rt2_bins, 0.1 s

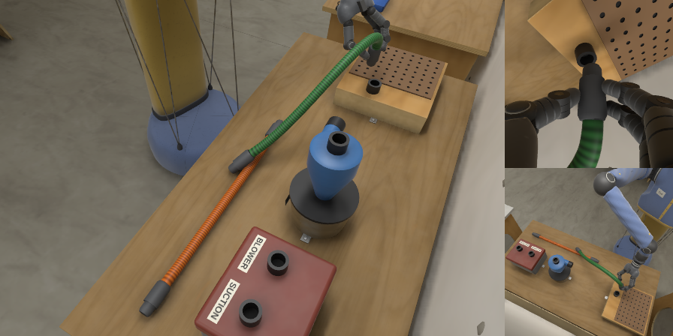R 802 165 216, 60 10 -79, 20 94 26, 27, tips 0 -22 175, 15 26 178, -15 31 177. Base. Camera 1300 -775 904, -45 42 -79, 67 74 1

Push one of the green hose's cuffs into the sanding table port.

0 133 131 121 115 124 129 234 128 128 128 128 128 128 128 128 128 128 128 128
